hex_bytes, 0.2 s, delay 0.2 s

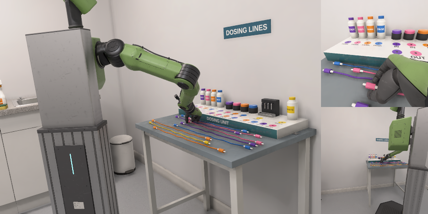R 138 405 1545, -28 81 52, 87 -2 49, 11, tips 15 28 124, 15 65 126, 6 43 74, -10 40 66. Base. Camera 1220, -2 19 98, 100 9 0

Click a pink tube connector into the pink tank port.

800800800800800800F4680283D80A80E7AA806800800800800800800800800800
